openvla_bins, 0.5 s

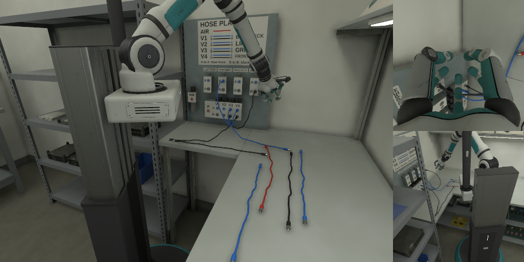R 410 -191 1156, 50 46 73, -83 50 26, 45, tips 0 -31 147, 29 -9 146, 18 25 147, -18 24 147, -29 -10 146. Base. Camera 530, -2 -93 -37

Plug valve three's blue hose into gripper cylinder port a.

134 173 121 95 177 168 74 128 128 128 128 128 128 128 128 128 128 128 128 128 128 128 128 128 128
